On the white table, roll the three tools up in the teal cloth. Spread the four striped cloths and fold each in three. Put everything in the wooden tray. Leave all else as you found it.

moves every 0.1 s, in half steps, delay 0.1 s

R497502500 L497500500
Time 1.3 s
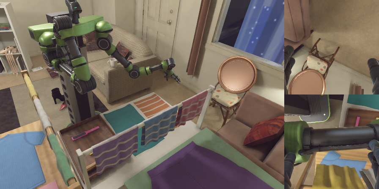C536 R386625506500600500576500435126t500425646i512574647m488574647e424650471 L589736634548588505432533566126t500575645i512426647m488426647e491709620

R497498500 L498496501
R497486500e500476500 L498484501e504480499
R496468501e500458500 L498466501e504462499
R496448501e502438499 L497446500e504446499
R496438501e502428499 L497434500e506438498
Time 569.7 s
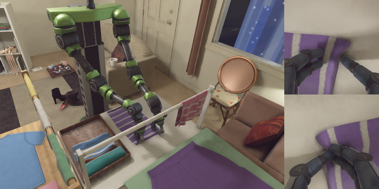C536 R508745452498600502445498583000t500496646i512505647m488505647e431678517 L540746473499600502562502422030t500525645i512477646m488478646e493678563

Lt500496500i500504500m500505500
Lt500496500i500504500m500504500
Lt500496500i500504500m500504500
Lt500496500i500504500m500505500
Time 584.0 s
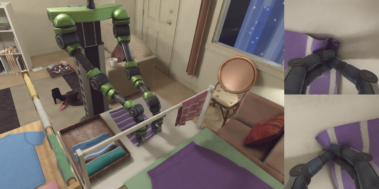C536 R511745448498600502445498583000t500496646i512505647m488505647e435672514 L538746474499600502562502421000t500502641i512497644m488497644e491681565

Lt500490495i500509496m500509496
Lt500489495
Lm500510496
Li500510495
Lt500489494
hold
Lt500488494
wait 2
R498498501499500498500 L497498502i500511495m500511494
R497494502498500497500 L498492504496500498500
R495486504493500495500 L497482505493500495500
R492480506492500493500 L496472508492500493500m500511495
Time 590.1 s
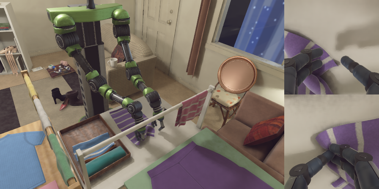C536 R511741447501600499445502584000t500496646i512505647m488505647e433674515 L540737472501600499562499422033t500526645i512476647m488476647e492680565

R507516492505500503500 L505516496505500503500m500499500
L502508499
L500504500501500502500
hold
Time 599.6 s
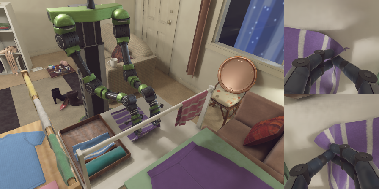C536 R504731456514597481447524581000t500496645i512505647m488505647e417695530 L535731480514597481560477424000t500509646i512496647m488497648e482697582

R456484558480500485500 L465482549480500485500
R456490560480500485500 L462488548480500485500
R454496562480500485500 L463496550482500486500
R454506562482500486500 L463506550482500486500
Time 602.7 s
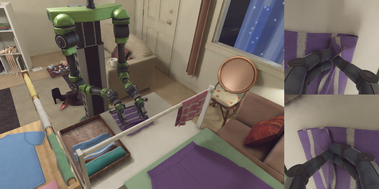C536 R480743487532585459454552572001t500490645i512508647m488509646e376711560 L516743506532586459553448433003t500511645i512491646m488491647e463711623

R500498500518500514500t500490500i500509500m500509500 L499500498518500514500t500507500i500492500m500492500
R500500500521500517500t500496500i500504500m500504500 L499500498521500517500t500503500i500496500m500496500
R503502500528500519500t500495500i500506500m500506500 L500502500526500520500t500505500i500494500m500495500
R501504502530500522500m500505500 L500504500530500522500t500504500m500496500
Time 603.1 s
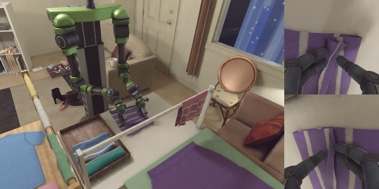C536 R480743487524592468450540577018t500482645i512516646m488516646e381711557 L516743506524592468557460428016t500517646i512484647m488484647e465711618

R501506502533500525500t500497500i500504500 L500506500533500525500t500505500i500496500m500496500
R498508504534500527500t500496500i500504500m500504500 L497506502534500527500i500497500m500496500
R493506511533500525500m500503500 L492506509533500525500t500503500i500496500m500496500
R487504516530500522500t500497500i500503500m500503500 L485506517530500522500t500503500
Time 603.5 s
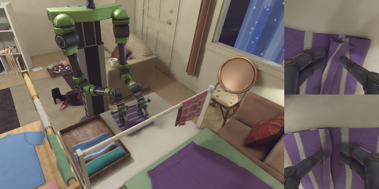C536 R479744488511598486446518582027t500477645i512521647m488521647e390709552 L516744507511598486561482423026t500522646i512479647m488479647e469709608

R480504526524500517500 L480504526524500517500t500502500
R473502534517500512500 L473502534517500512500
R470502542511500507500 L471500541512500508500
R466502545507500505500 L466502545
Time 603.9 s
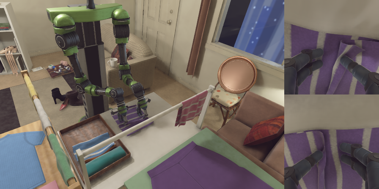C536 R476744493503600497445504584030t500476646i512523647m488523647e391709551 L512745511502600497562496422030t500524646i512477647m488477647e469708606

R465502546 L465500546
R465502546502500503500 L463502547502500503500
R466500545502500503500 L465502546
R468500543 L468500543504500502500
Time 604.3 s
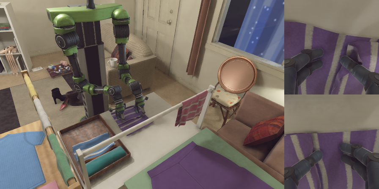C536 R470744500501600499445502584031t500476645i512523647m488523647e385710555 L506744519501600499562498422030t500524646i512477647m488477647e467710613

R471490541504500502500 L471490538
R473478537 L475476536
R473466534 L475466536
R473462534i500501500m500501500 L473462537t500501500i500499500m500499500
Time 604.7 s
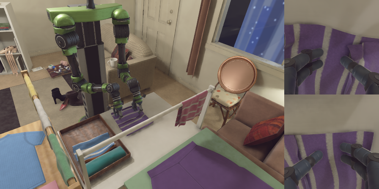C536 R466742505500600500445500584031t500476645i512523647m488523647e382711557 L502742524501600500562499422030t500524646i512477647m488477647e465710617

R470466539 L467466549
R467472542 L463474560
R467484542 L464484564
R472490535 L469490558
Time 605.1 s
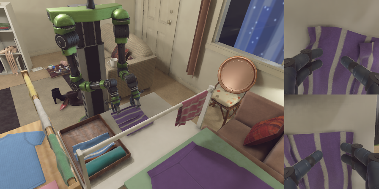C536 R461736512501600500445500584031t500476645i512524647m488524647e376711560 L497736533501600500562499422031t500525646i512476647m488477647e462711625

R480498523 L480496539
hold
hold
hold
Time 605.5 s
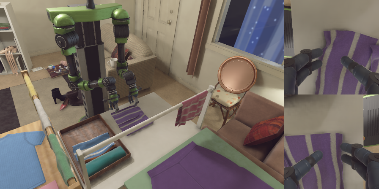C536 R458736515500600500445500584031t500476645i512524647m488524647e374711561 L494736538501600500562500422031t500525646i512476647m488476647e461711630

L498502501
R500500503
hold
R500502503 L498504501
R502508503 L500510500
R507516505i500499500m500499500 L503518500501500502500t500499500i500501500
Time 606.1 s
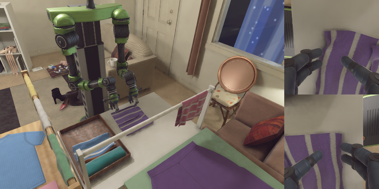C536 R459736515500600500445500584031t500476645i512524647m488524647e374711561 L494736538500600500562500422031t500525646i512476647m488476647e461711630

R512528506501500502500 L506526498
R516534508t500501500 L508532497502500503500m500501500
R516536508502500503500m500499500 L506534498t500499500
R512534506 L504534499502500503500
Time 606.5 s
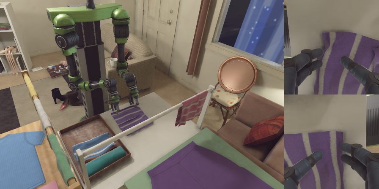C536 R461741516499600501445499584030t500476645i512523647m488523647e375711560 L495740537499600501562502422030t500524646i512477647m488477647e461711629

R507528505 L502530499
R502524503 L500526500
R500520503 L500520500
R498518501 L498518501
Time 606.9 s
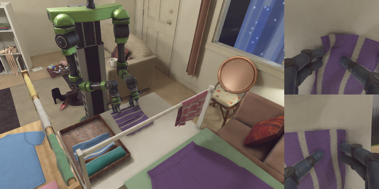C536 R462745517498600502445498584029t500477645i512523647m488523647e375711560 L495745537498600502562503422029t500524646i512477647m488477647e461711630

R498514501
L498508501
R500506500
hold
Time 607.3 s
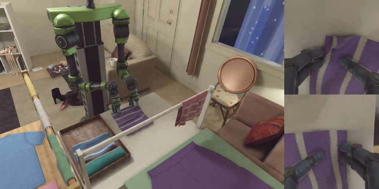C536 R462746517499600502445498584029t500477645i512523647m488523647e374711560 L495746537498600502562503422029t500523646i512477647m488477647e461711630

hold
Rt500504500i500496500m500496500 L500504500t500496500i500504500m500504500
Rt500505500i500495500m500495500 Lt500495500i500505500m500505500
Ri500495500m500495500 Lt500495500i500505500m500505500
Rt500505500i500495500m500495500 Lt500495500i500505500m500505500
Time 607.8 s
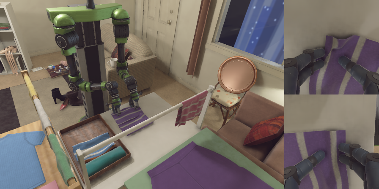C536 R462746516499600502445498584021t500481645i512519647m488519646e374711560 L496746537498600502562502422021t500519645i512481647m488481647e461711630

Rt500505500i500495500m500495500 Lt500495500i500505500m500505500
Rt500505500i500495500m500495500 Lt500495500i500505500m500505500
Rt500505500i500495500m500495500 Lt500495500i500505500m500505500
Rt500505500i500495500m500495500 Lt500495500i500505500m500505500
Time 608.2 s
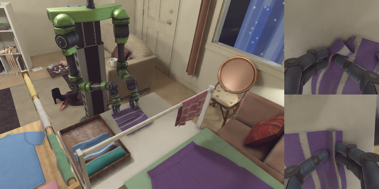C536 R462746516499600502445498584010t500486645i512513647m488513646e375711560 L496746537498600502562502422010t500514645i512487647m488487647e461711630

Rt500505500i500495500m500495500 Lt500495500i500505500m500505500
Rt500505500i500495500m500495500 Lt500495500i500505500m500505500
Rt500505500i500495500m500495500 Lt500495500i500506500m500505500
Rt500505500i500495500m500495500 Lt500495500i500506500m500506500
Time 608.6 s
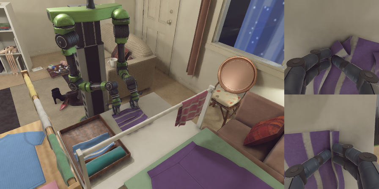C536 R462746516499600502445498584000t500491646i512508647m488508647e375711560 L496746537498600502562503422000t500509646i512492647m488492647e461711630

Rt500506500i500494500m500495500 Lt500494499i500507499m500506499
Rt500502499i500493499m500494499 Lt500499499i500508498m500507499
Ri500497499m500492499 Lt500495498i500506497m500504498
Rt500507497i500495498m500495498 Lt500491496i500508496m500506497
Rt500512496i500493497m500493497 Lt500488495i500509496m500508496
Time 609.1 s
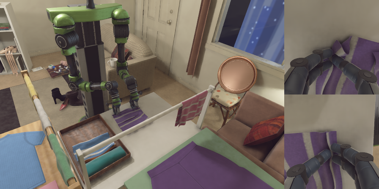C536 R462746517499600502445498584000t500490647i512507648m488506648e375711560 L495746537498600502562503422000t500507646i512494648m488495647e461711630

Rt500514495i500491496m500492496
hold
Rt500513494
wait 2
R498500501501500502500 L498500501
R498494501 L500494500
R499484498504500502500 L502484499503500500500m500507497
R502474496504500502500 L502474496504500502500
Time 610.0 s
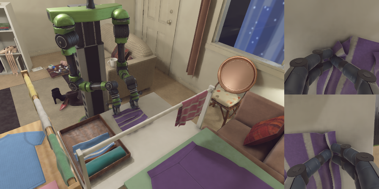C536 R462745516498600502445497584000t500492647i512507648m488507648e375711560 L495745537498600502562503422000t500507646i512494648m488496647e461711629

R505466491507500505500 L505464493507500505500
R510462484509500508500 L507460487511500507500
R517458474514500512500 L515458478514500512500
R524458463520500515500 L521458465518500514500
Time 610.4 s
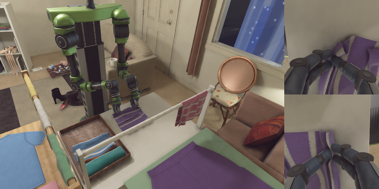C536 R463740515495600506445493583000t500492647i512507648m488507648e382711557 L496740535495600506562508422000t500507646i512494648m488496647e463711622

R531460452522500515500 L526460459522500515500
R535466447524500517500 L530466454524500517500
R536472443524500517500 L531472450524500517500
R538476439521500517500 L532478447522500518500
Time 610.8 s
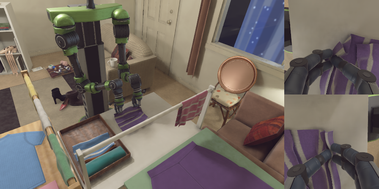C536 R468734508487597518447478582000t500492647i512507648m488507648e396708548 L500734529487597518561522424000t500507646i512493648m488496647e470708606

R539484436521500517500 L533484445521500517500
R540492435521500517500 L533492445521500517500
R540502435521500517500 L533502445521500517500
R540512438520500515500 L535512447521500517500
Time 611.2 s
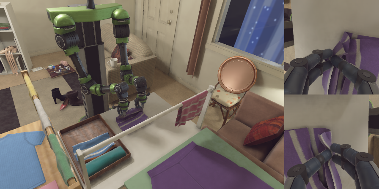C536 R474731498477593530450463578000t500492647i512506647m488507648e410701537 L506731521477593530558537427000t500507646i512493648m488496647e477702590

R540520438520500515500 L535522447520500515500
R538526442518500514500 L533526448518500514500
R535524444 L530524451511500507500
R531522450503500500500 L528520455503500500500
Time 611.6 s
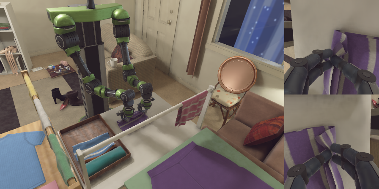C536 R480734488469586540454450573000t500492647i512506647m488507648e421691527 L511734512469586540554550433000t500507646i512493648m488496647e484694578

R530518454495500494500 L524518463493500495500
R525518460491500492500 L521518468489500493500
R519518467 L517518474
R516520475495500497500 L514520479
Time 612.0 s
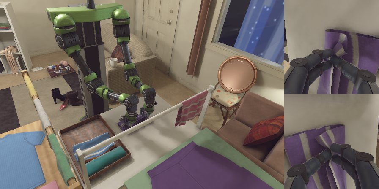C536 R485737480470587539453451573000t500492647i512506647m488507648e424687523 L515737506471588538555548432000t500507646i512493648m488496647e486691575

R512522480 L509522483
R509522485 L507524487
R505520491 L504520492
R502516496 L502516496
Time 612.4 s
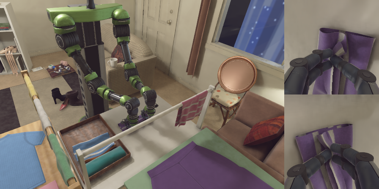C536 R488740477471588538452452574000t500492647i512506647m488507648e426685521 L517740503471588537555547431000t500507646i512493648m488496647e487689573

hold
R500506500499500498500
L498504501
hold
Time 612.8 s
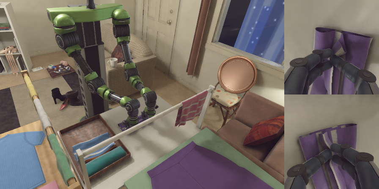C536 R488742477471588538452453574000t500492647i512506647m488507648e426685521 L517742502471588537555547431000t500507646i512493648m488496647e487689572

hold
hold
R497500502 L498500504
R497500505 L495500507
R493500508 L493500511
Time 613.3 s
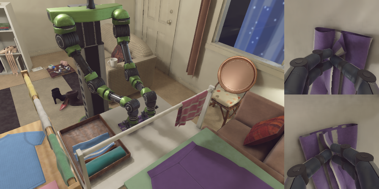C536 R488742477472588537452453574000t500492647i512506647m488507648e426685521 L517742502471588537555547431000t500507646i512493648m488496647e487689573

R493500511 L490500513
R492502512 L490500516
R492502512 L488500517
R492500512 L488500517
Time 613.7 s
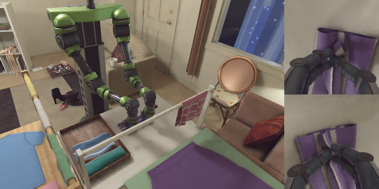C536 R487742478472588537452453574000t500492647i512506647m488507648e425687523 L516742504471588537555547431000t500507646i512493648m488496647e486691575

R493500511 L488500517
R493500511 L490500513
L492502512
R497502505
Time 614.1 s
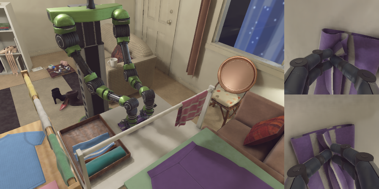C536 R486742479472588537452453574000t500492647i512506647m488507648e423688524 L514742507471588537555547431000t500507646i512493648m488496647e485693577

hold
hold
hold
R498500501497500500500t500511495i500493496m500492496 L498500501499500498500t500492496i500508496m500506497
R497500502495500497500t500506497i500496498m500496498 L500498503496500495500t500496498i500504498m500502499
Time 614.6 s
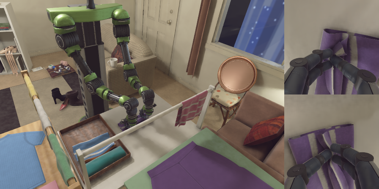C536 R486742480472588537452453574000t500492647i512506647m488507648e423688524 L514742507471588537555547431000t500507646i512493648m488496647e484693577

R497500502492500493500t500498498i500504499m500503498 L500498503492500493500t500504500i500497499m500494500
R497500502488500492500t500498499i500502500m500502499 L498498504488500492500t500503500i500498499m500496500
R497500502487500490500t500492499i500509499m500508499 L497498502487500490500t500510500i500491499m500489500
R498500504487500490500t500495500i500505500m500505500 L497500502487500490500t500504500i500496500m500496500
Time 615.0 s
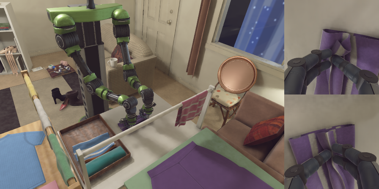C536 R486742480475591532450459577004t500489645i512510647m488510646e421691526 L514742507475591532557541429004t500511646i512490646m488490647e483696581

R498500504484500487500t500492500i500508500m500507500 L498500501484500487500t500507500i500492500m500492500
R498502501480500485500t500496500i500504500 L497504502480500485500t500503500i500496500m500496500
R498506501475500481500t500494500i500506500m500506500 L498508501475500481500t500506500i500493500m500493500
R499508498471500480500 L500510500471500480500t500504500i500496500m500496500
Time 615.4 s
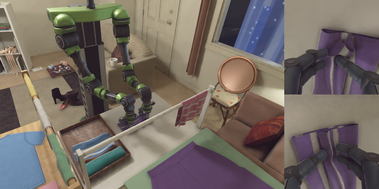C536 R486742480483596523447471580019t500481645i512517646m488517646e416696531 L514742507482596523560529425017t500518646i512483646m488483647e479699586

R503510495470500478500t500495500i500505500m500505500 L503512495470500478500t500505500i500495500m500495500
R508508488471500480500t500496500i500504500m500504500 L508510488473500478500
R515508480475500481500 L515508480475500481500t500503500i500496500m500497500
R522506473480500485500m500502500 L522504470480500485500t500502500i500498500m500498500
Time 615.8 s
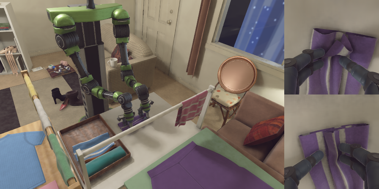C536 R487743478494600508445490583029t500476645i512522646m488522646e410700536 L516743505494600508562510422027t500523646i512478647m488478647e476703593

R527504463487500490500 L527504466487500490500
R530502461492500493500 L530502461492500493500
R532500457 L532502457495500497500
R532500457498500497500 L532502457495500497500
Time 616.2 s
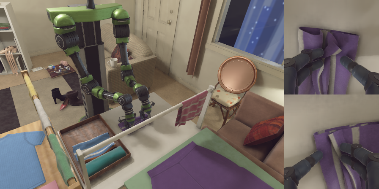C536 R492744472499600502445498583030t500476645i512523646m488523646e412699534 L520744499498600502562503422029t500524646i512477647m488477647e477702591

R530502458498500497500 L532500457
R530498461 L530498461
R529488462496500498500 L529488462
R527476463i500501500 L527476463499500498500t500501500i500499500
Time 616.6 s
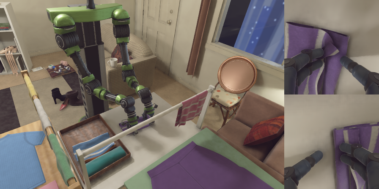C536 R497743465500600501445499583030t500476645i512523646m488523646e417694530 L526743492499600501562501422030t500524646i512477647m488477647e480699585

R522466470 L522466470
R515460478499500498500t500498500i500502500m500502500 L517460479t500502500i500498500m500498500
R505466493 L507466492
R495472507t500497500i500503500m500503500 L497472505t500503500i500497500m500497500
